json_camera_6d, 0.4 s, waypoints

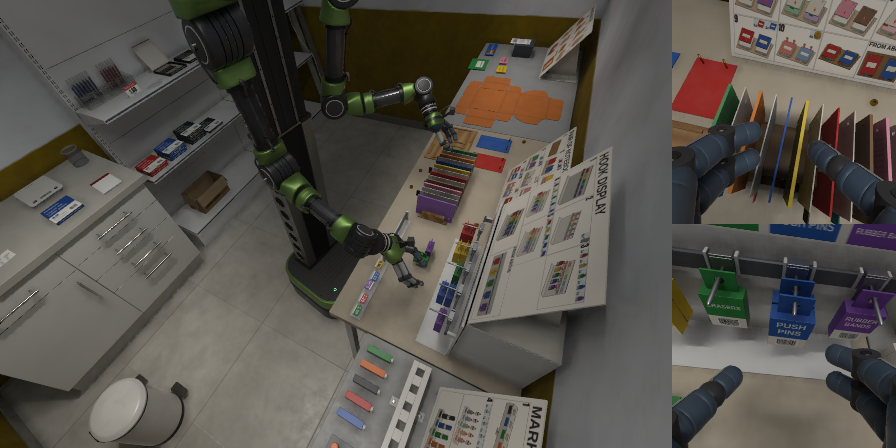R 255 150 926, 73 66 19, -39 63 -67, 63, tips 0 -41 146, 12 40 146, -12 40 147. L 459 -324 1210, 68 62 38, -37 75 -55, 36, tips 0 27 145, 12 -26 147, -12 -26 147. Base. Camera 996, -12 -63 -77
{"right": {"position": [0.255, 0.150, 0.926], "rotation": [0.565, -0.413, -0.714, -0.391, 0.628, -0.673], "gripper": 0.063, "thumb": [0.000, -0.041, 0.146], "index": [0.012, 0.040, 0.146], "middle": [-0.012, 0.040, 0.147]}, "left": {"position": [0.459, -0.324, 1.210], "rotation": [0.630, -0.237, -0.739, -0.367, 0.748, -0.553], "gripper": 0.036, "thumb": [0.000, 0.027, 0.145], "index": [0.012, -0.026, 0.147], "middle": [-0.012, -0.026, 0.147]}, "base": [0.000, 0.000, 0.000]}

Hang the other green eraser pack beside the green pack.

{"right": {"position": [0.261, 0.140, 0.941], "rotation": [0.564, -0.749, -0.348, -0.137, 0.331, -0.934], "gripper": 0.064, "thumb": [0.000, -0.041, 0.146], "index": [0.012, 0.039, 0.146], "middle": [-0.012, 0.040, 0.147]}, "left": {"position": [0.459, -0.324, 1.210], "rotation": [0.631, -0.237, -0.739, -0.367, 0.748, -0.553], "gripper": 0.036, "thumb": [0.000, 0.027, 0.145], "index": [0.012, -0.026, 0.147], "middle": [-0.012, -0.026, 0.147]}, "base": [0.000, 0.000, 0.000]}
